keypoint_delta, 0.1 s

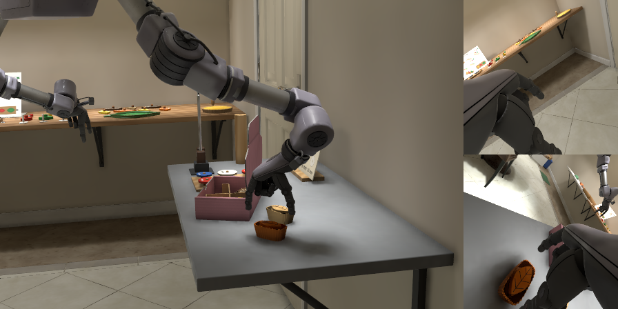R 78 392 1217, 5 98 17, -89 -4 46, 61, tips 15 -5 124, 25 98 126, 5 43 74, -11 40 66, -27 38 60. L -559 356 2034, 9 98 16, 12 15 -98, 55, tips 15 1 125, 25 -94 126, 5 -44 74, -11 -40 66, -27 -38 59. Base. Camera 1247, -1 21 98, 100 3 0

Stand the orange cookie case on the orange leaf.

R502519500495500503502500497t500500500i500500500m500500500r500500500l500500500 L500500501500499504501500495t500500500i500500500m500500500r500500500l500500500 B500500500
